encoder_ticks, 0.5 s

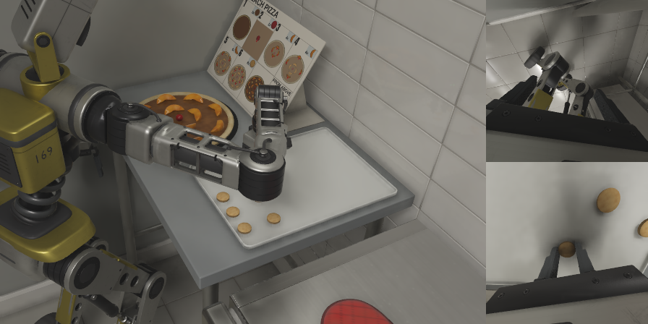R joints 81 88 -82 118 89 -89 -45, 339 -389 881, 0 0 -100, -97 26 0, 31. L joints -23 17 -11 132 26 -103 60, 212 164 682, -6 -23 -97, 59 -79 16, 110. Torso joints 345. Base. Camera -603 -869 1722, 68 39 -62, 52 -85 4
2965,3048,1112,3396,3061,1040,1542,31,1786,2245,1921,3548,2340,877,2725,110,345,0,0,2048

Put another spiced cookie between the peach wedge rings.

3007,2895,1177,3427,3103,939,1696,26,1786,2245,1921,3547,2340,877,2725,110,345,0,0,2048
